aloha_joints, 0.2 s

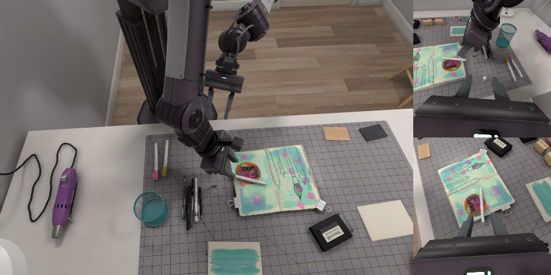R joints 111 -11 147 98 47 -17 -20, 569 -265 98, 48 24 -84, 45 -89 0, 40. L joints 44 16 -67 103 -45 -40 -112, 435 -177 152, 32 -66 -68, -89 -45 2, 45. Torso joints 724. Camera 656 -494 718, -30 36 -88, 76 65 1
[0.761, 0.280, -1.168, 1.793, -0.785, -0.698, -1.962, 0.41, 1.943, -0.199, 2.567, 1.717, 0.817, -0.298, -0.346, 0.36, 0.724]

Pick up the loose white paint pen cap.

[0.754, 0.185, -1.233, 1.654, -0.726, -0.749, -1.996, 0.42, 1.865, -0.210, 2.562, 1.649, 0.797, -0.331, -0.301, 0.36, 0.725]
